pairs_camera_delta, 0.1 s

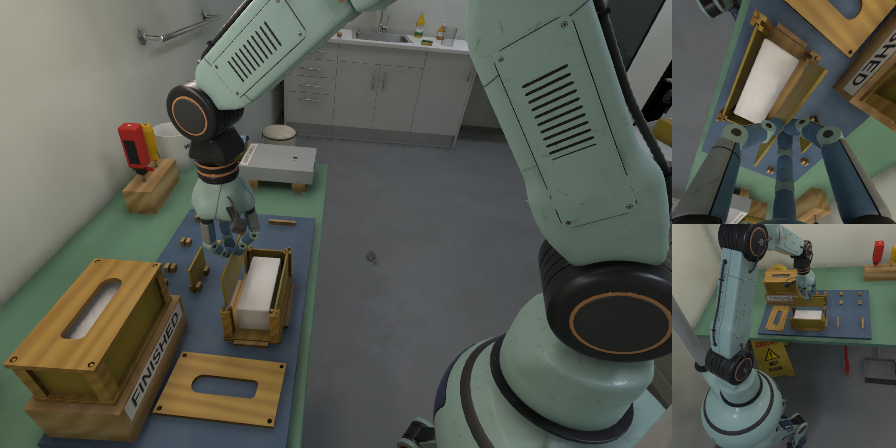R -183 42 611, -5 78 62, -100 -5 -2, 0, tips 0 -9 146, 6 4 145, -4 4 146. Base. Camera 572, 8 -80 -59

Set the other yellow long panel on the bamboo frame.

position x=+1 y=+3 z=+3 grip=+35 thumb thumb_x=+0 thumb_y=+28 thumb_z=-19 index index_x=-31 index_y=-19 index_z=-29 middle middle_x=+29 middle_y=-19 middle_z=-30 | base forward=+0 left=+0 turn_left=+0.0
